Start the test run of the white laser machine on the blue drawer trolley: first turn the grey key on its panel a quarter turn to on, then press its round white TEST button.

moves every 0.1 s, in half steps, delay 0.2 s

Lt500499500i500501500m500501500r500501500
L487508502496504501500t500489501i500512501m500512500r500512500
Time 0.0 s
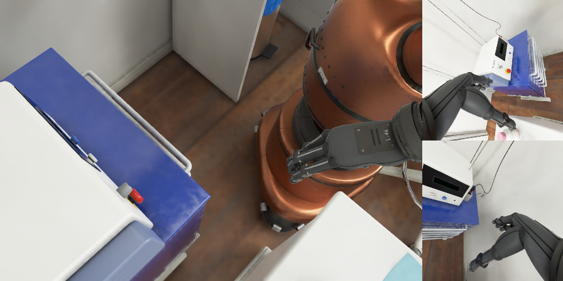C565 R487621394499600500400499496081t513490603i518589604m503590605r489590602e578555433 L551623302500600500600500504081t513510603i518411604m503411605r489410602e633543339

L465524503487508502500i500514501
R500500500 L439542505475516504500t500486501i500513501m500512500r500512500
L415558508466522508500t500488500i500511500m500512500r500512500
L404568510458526511500t500493500i500503500m500502500r500507500
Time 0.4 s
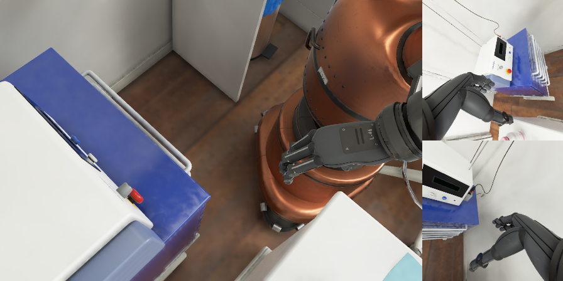C565 R487621394499600500400499496081t513490603i518589604m503590605r489590602e578555433 L545626302499600493600501500067t513501604i518423605m503421605r489420602e630543337

L400572515457528515500t501479498i500511499m500506499r500506500
L401572518456528517500t500494500i500503500m500502500
L403570518456528519500t501479497i500512499m500509499r500502500
L408568522454528523500t499507500i500497500m500502500
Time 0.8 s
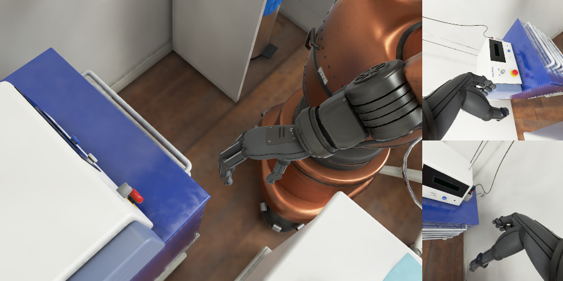C565 R487621394499600500400499496081t513490603i518589604m503590605r489590602e578555433 L525641303487593465598506479043t513485604i518433605m503428605r490429602e614548327

L415568522456528525500m500501500
L420566524456526525500
L426564526455524527500
L432560526455524527500
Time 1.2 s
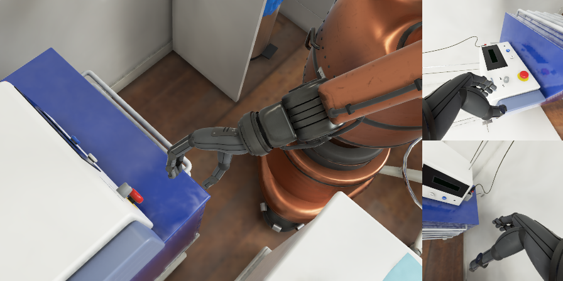C565 R487621394499600500400499496081t513490603i518589604m503590605r489590602e578555433 L504656307464573443590511457041t512486604i518433605m503432605r490431602e593560319

L441556525456522530500
L453548522459518528500
L465538516464514526500
L478524508472510520500
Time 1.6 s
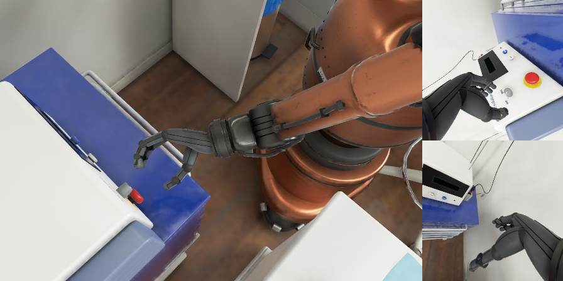C565 R487621394499600500400499496081t513490603i518589604m503590605r489590602e578555433 L490668312441543432579511439046t512489604i518431605m503432605r490431602e574578317

L486514504480506515500
L494506500488502511500
L498502499494502506500
L500502500
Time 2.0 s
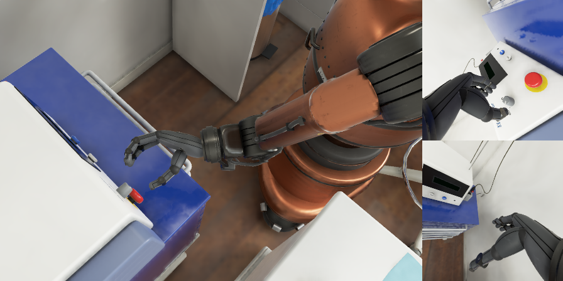C565 R487621394499600500400499496081t513490603i518589604m503590605r489590602e578555433 L485672314432521430573509432046t512489604i518431605m503432605r490431602e565591318

hold
hold
L498498499t501498500i500501500m500501500r500501500
L494500494497498501500t501495500i500505500m500505500r500505500
L488504485
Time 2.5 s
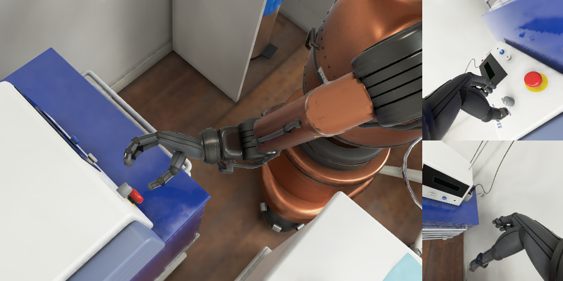C565 R487621394500600500400500496081t513490603i518589604m503590605r489590602e578555433 L485672314431518430572509432046t512489604i518431605m503432605r490431602e564593318

L483506482t500495500i500505500m500505500r500505500
L482506479t500496500i500505500m500505500r500505500
L485504482i500505500m500505500r500505500
L488504485500498500500t500497500i500505500m500505500r500505500
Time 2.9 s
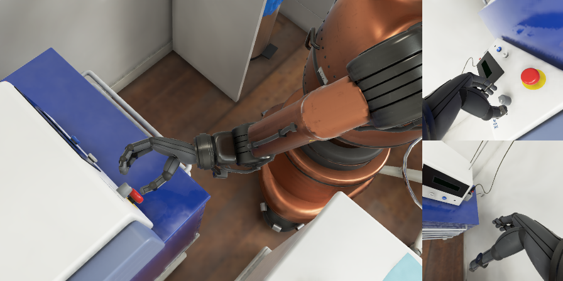C565 R487621394500600500400500496081t513490603i518589604m503590605r489590602e578555433 L481673311432517429573508432035t513484604i518437605m503437605r490436602e564595318

L491502489t500497500i500505500m500505500r500505500
L494502494t500497500i500505500m500504500r500505500
L496500494t500497500i500505500m500505500r500505500
Lt500497500i500505500m500505500r500505500
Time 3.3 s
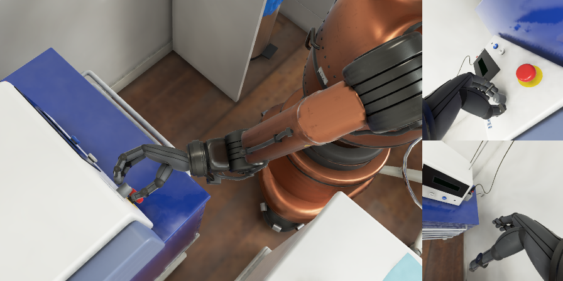C565 R487621394500600500400500496081t513490603i518589604m503590605r489590602e578555433 L479674308432517428573508433026t513481604i518443605m503443605r490442602e563597318

Lt500496500i500505500m500505500r500505500
L500500500i500501500m500505500r500505500
Lt500502500i500500499m500505500r500505500
Lt499500500i500502499m499500500r500506500
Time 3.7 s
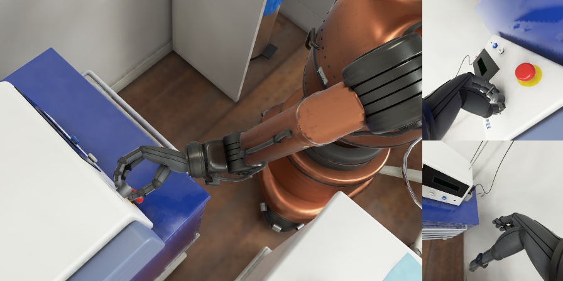C565 R487621394500600500400500496081t513490603i518589604m503590605r489590602e578555433 L478674307432517428573508433018t513478604i518447606m503449605r490448602e563597318

Lt500494499i500506499m500501499
Lt501488497i500508498m500502498
Lt501491498
Lt501491498i499507498
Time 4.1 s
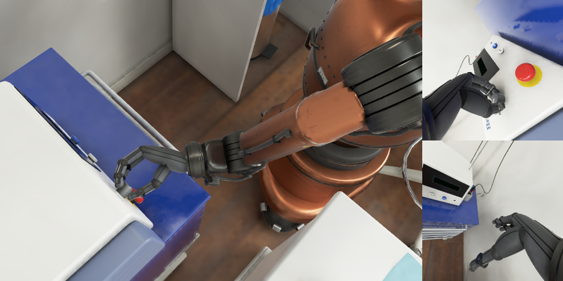C565 R487621394500600500400500496081t513490603i518589604m503590605r489590602e578555433 L478674307432517428573508433016t513477604i518448605m503449605r490454602e563598318

L501498498499500497500
L501498498489504488500
L501498498478506478500i500508498
L500500500462510462500t501490497i500509497m501503499e500458525
L500500500449512445500t500492497
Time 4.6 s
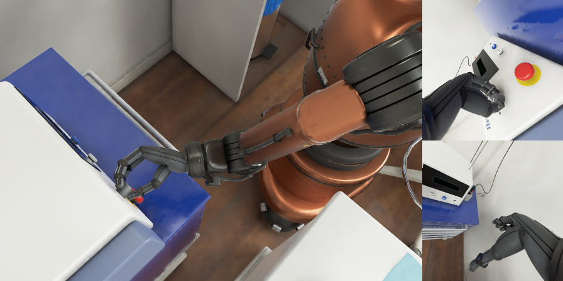C565 R487621394500600500400500496081t513490603i518589604m503590605r489590602e578555433 L478674307432517429573503432014t513475604i517448606m503450605r490455602e563596318

L503500499438514433500t500490497
L503502499432518427500t500492498i499508498
L503504499429518423500
L504504499429516423500
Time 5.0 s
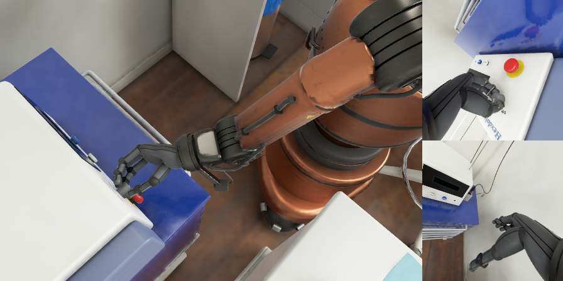C565 R487621394499600500400499496081t513490603i518589604m503590605r489590602e578555433 L478674307432517429558453434014t513476604i518448605m504450605r490455602e562585328

L504502499434516427500t502490497
L503500499438514433500t503487496
L503498499447512444500t503485496i500507497m500503499
L503498499458510456500
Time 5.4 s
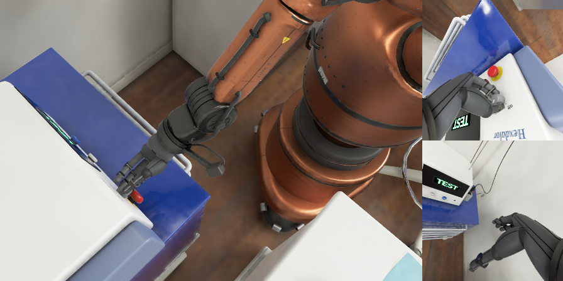C565 R487621394500600500400500496081t513490603i518589604m503590605r489590602e578555433 L478674307432518429509406468015t511477604i517450605m504450605r490455602e554584360

L503500497470506471500i500509497
L503500499482502484500t500489497i499509497
L503500499492500491500t499488497
L503500497497500497500t498487496i499510496
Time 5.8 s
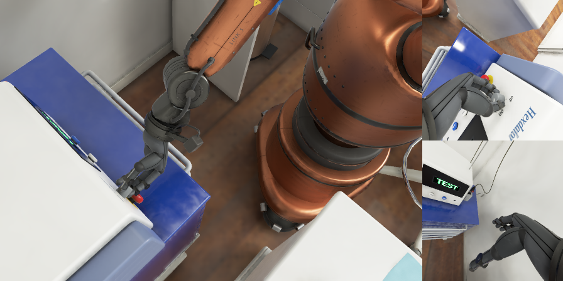C565 R487621394500600500400500496081t513490603i518589604m503590605r489590602e578555433 L478674307432517429476403500014t515475604i518449605m503450605r490455602e551597380

hold
hold
L502500501t498490497i500507498m500502499
L504498501t499497499i500502499m500501499
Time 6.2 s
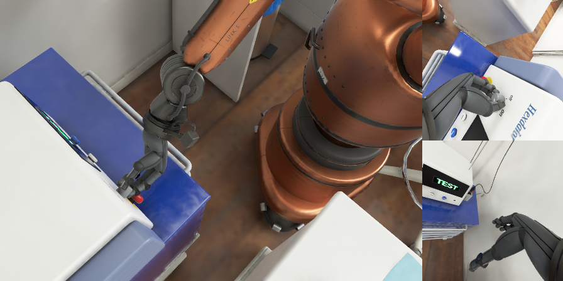C565 R487621394500600500400500496081t513490603i518589604m503590605r489590602e578555433 L478674307432517429472404503014t515475604i517449605m503450605r490455602e551599381

L506498502t500501500i500499500m500499500r500499500
L505498504t500503500i500497500m500497500r500496500
L508498509t501505500i500495500m500495500r500494500
L509498511502500501500t499512500i500487500m500487500r500482500
L511498523508498503500t499509500i500489500m500488500
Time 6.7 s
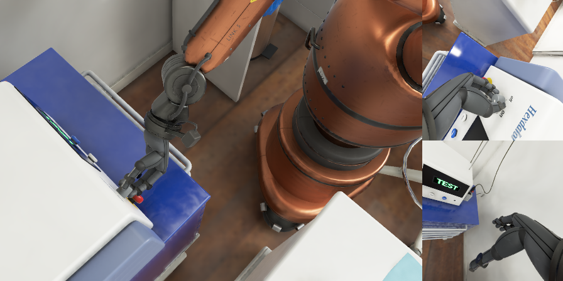C565 R487621394500600500400500496081t513490603i518589604m503590605r489590602e578555433 L479674308432517428472404503018t514478604i517447605m503448605r490453602e551598382

L513500536515496505500t498505500
L504510550528494511500r500494500
L490522562541492516500
L476528559549490518500
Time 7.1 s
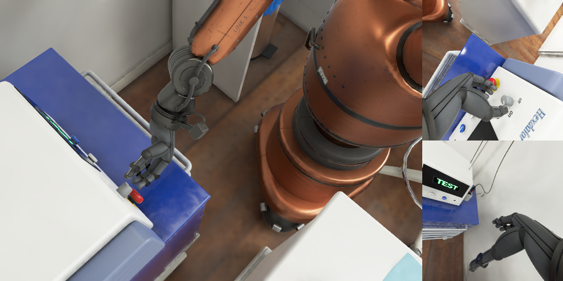C565 R487621394500600500400500496081t513490603i518589604m503590605r489590602e578555433 L481674314433521429475403495039t513487604i517436605m503436605r490436602e553594383

L465532554551490519500
L456536549551490519500
L449536544549490518500
L447534533543492516500
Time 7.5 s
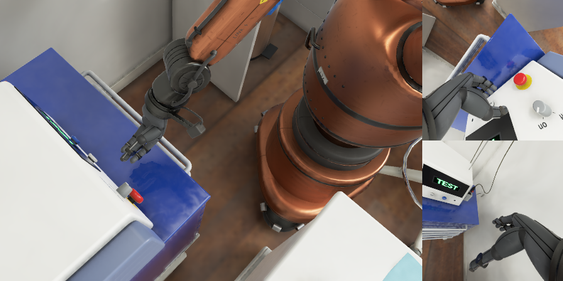C565 R487621394500600500400499496081t513490603i518589604m503590605r489590602e578555433 L476682326435537434490409460039t513486604i517435605m503435605r489434602e553588372

L448530523537494515500
L457524509526496511500
L470516501515498507500
L485510499
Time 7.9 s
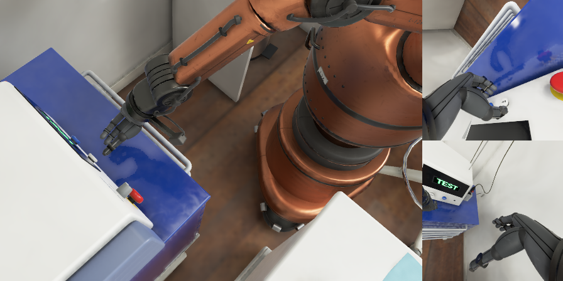C565 R487621394499600500400499496081t513490603i518589604m503590605r489590602e578555433 L465689333434548442503425434039t513486604i517435605m503435605r489434602e550594355

hold
L501500498502500501500
hold
hold
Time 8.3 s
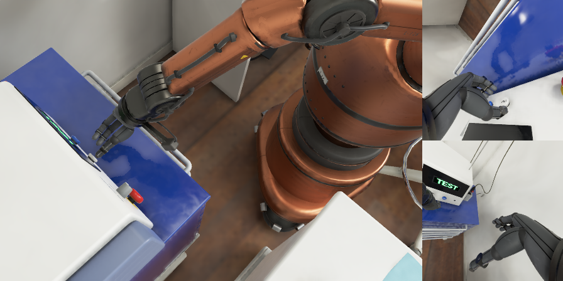C565 R487621394500600500400499496081t513490603i518589604m503590605r489590602e578555433 L462691333433549444505428431039t513486604i517435605m503435605r489434602e549599351

Li500499500
Lt513493501i501491500m500496501
Lt534478495i502472496m500483502r499490501
Lt544459482i504455485m500463498r498470497
Lt533446467i504458480m500449487r497454487
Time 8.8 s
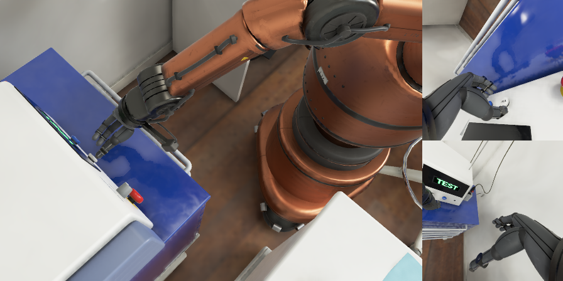C565 R487621394500600500400500496081t513490603i518589604m503590605r489590602e578555433 L462691333433549444505428431039t515486605i517433605m503434605r489434602e549599350

Lt503443461i503474484m501457483r497456481
Lt489460471i501489491r498476486
Lt488480485i501494494r499491492
Lt495498500i497506505m500501500r500498497
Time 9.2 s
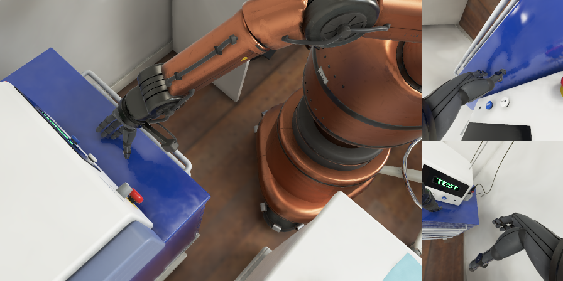C565 R487621394500600500400500496081t513490603i518589604m503590605r489590602e578555433 L462691333433549444505428431035t561433577i522387589m503385597r487391594e549599350

Lt498512509i492530519m499536515r500516509
Lt491525512i492559523m500574502r503560511
Lt481535508i496566514m501580472r505581483
Lt473538497i500552502m502553461r506565462
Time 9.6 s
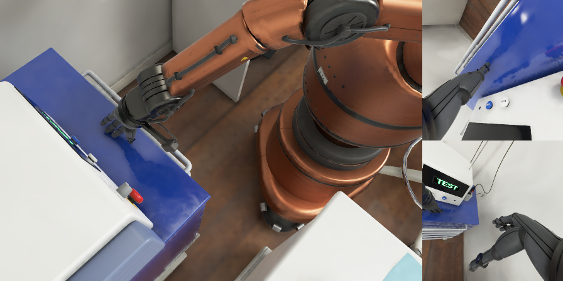C565 R487621394500600500400500496081t513490603i518589604m503590605r489590602e578555433 L462691333433549444505428431017t549416566i519390592m504384596r486385588e549599350

Li501527497m501519468r503529459
Lt487515495i500509498
Lt493506497i500503499m500501495
Lm500500497r500500497
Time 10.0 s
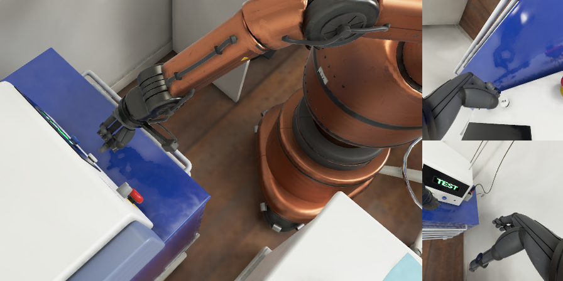C565 R487621394500600500400500496081t513490603i518589604m503590605r489590602e578555433 L462691333433549444505428431000t525456571i515457606m505463568r491466563e549599350

L496500499t499501499
L493502496t499501499
L492502493498500499500
L494502494t499501500
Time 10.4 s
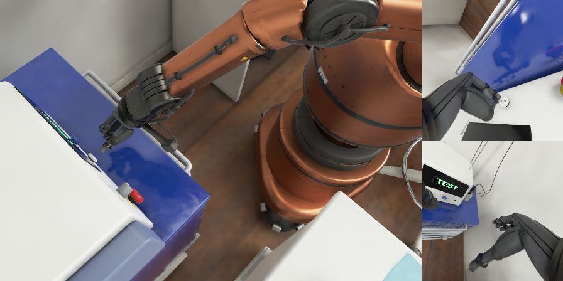C565 R487621394500600500400500496081t513490603i518589604m503590605r489590602e578555433 L461691333433549444505428431000t519462568i515460605m505463562r492466556e549599350

L493500496
L492502493
L492502491
L494502492
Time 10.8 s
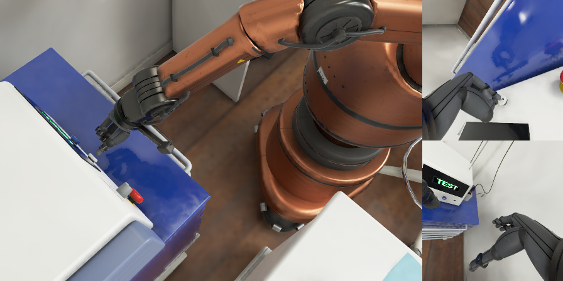C565 R487621394500600500400500496081t513490603i518589604m503590605r489590602e578555433 L460692332433549444505428431000t518463567i515460605m505463562r492466555e549601350

L494500492i500501500
L492500491
L500498500
hold
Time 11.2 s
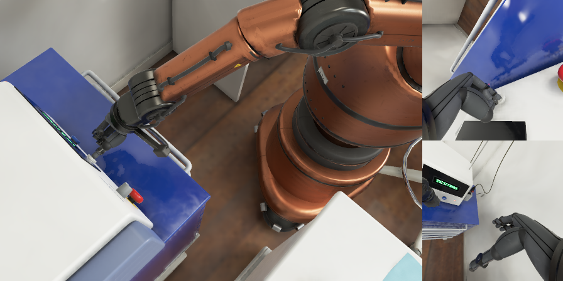C565 R487621394499600500400499496081t513490603i518589604m503590605r489590602e578555433 L458692330433549444505428431000t518463568i515460605m505463562r492466555e548603350

L500500500
Li500499500
hold
hold
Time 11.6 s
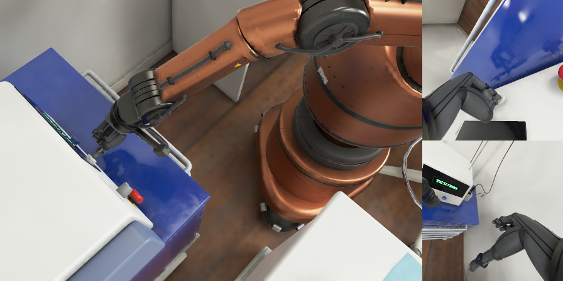C565 R487621394500600500400500496081t513490603i518589604m503590605r489590602e578555433 L458692330433549444505428431000t518463568i515460604m505463562r492466555e548603350

Li499499500
L502498501
L510496508
L521492520
L537482534i500499500
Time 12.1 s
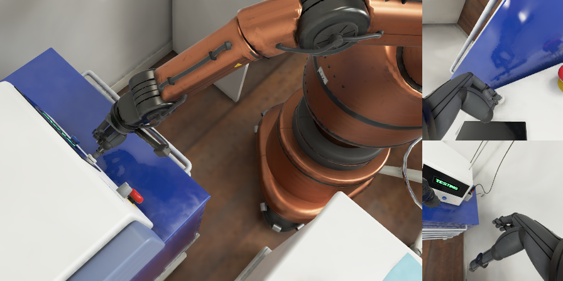C565 R487621394500600500400500496081t513490603i518589604m503590605r489590602e578555433 L459692331433549444505428431000t518463568i515461604m505463562r492466555e548603350

L549470544
L559454545i500499500
L564446540i500498501
L559442532
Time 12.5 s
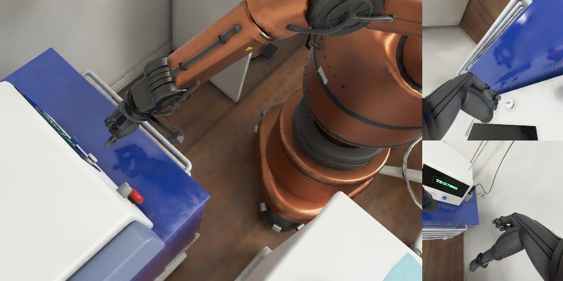C565 R487621394500600500400500496081t513490603i518589604m503590605r489590602e578555433 L466688337433549444505428431000t518463568i515462604m505463562r492466555e551593353

L549448525i500499501
L533460515i499499500
L520474509
hold
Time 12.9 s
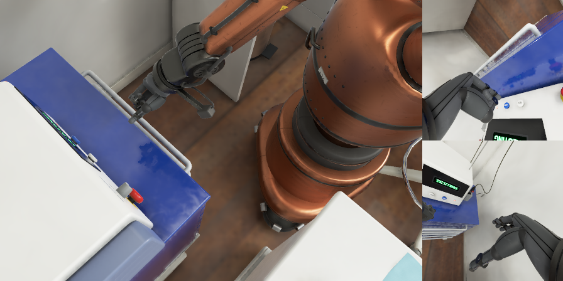C565 R487621394500600500400500496081t513490603i518589604m503590605r489590602e578555433 L478676344433549444505428431000t518463568i515461604m505463562r492466555e558576357

L502498501
hold
hold
hold
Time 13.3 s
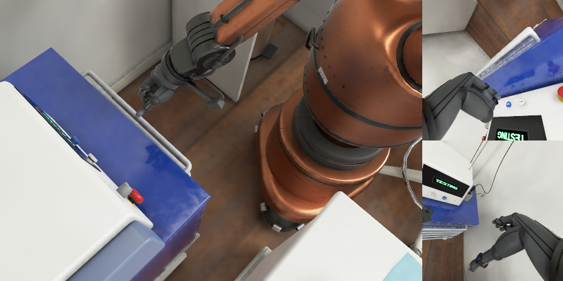C565 R487621394500600500400500496081t513490603i518589604m503590605r489590602e578555433 L480673345433549444505428431000t518463568i515460604m505463562r492466555e561573358

hold
hold
hold
hold
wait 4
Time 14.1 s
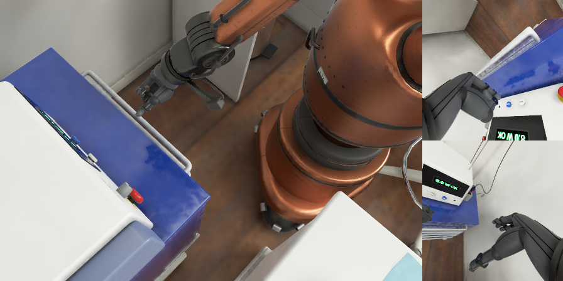C565 R487621394500600500400500496081t513490603i518589604m503590605r489590602e578555433 L480673345433549444505428431000t518463568i515460604m505463562r492466555e561573358

hold
hold
hold
hold
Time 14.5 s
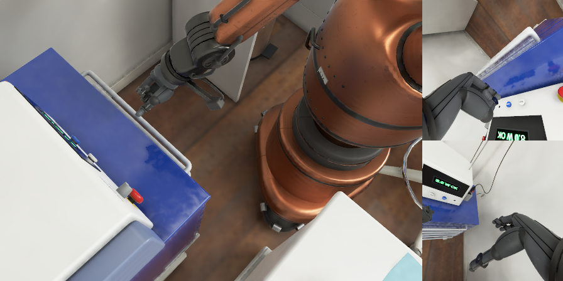C565 R487621394500600500400500496081t513490603i518589604m503590605r489590602e578555433 L480673345433549444505428431000t518463568i515460604m505463562r492466555e561573358

hold
hold
hold
hold
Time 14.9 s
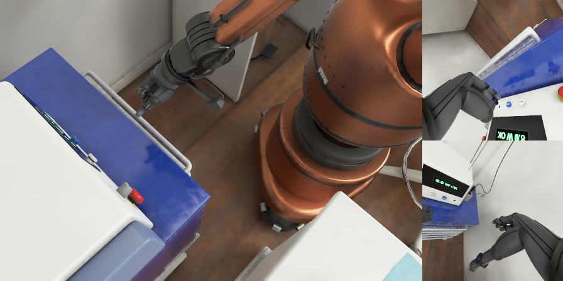C565 R487621394500600500400500496081t513490603i518589604m503590605r489590602e578555433 L480673345433549444505428431000t518463568i515460604m505463562r492466555e561573358

done
